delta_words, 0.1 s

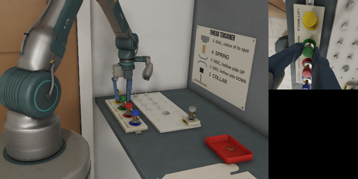R -23 453 1172, 1 100 -1, 99 -1 14, 28. Base. Camera 517, 1 33 94, 100 -2 0

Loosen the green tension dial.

R left 4 away 6 ccw 30 tipleft 1 close 28 B500500500
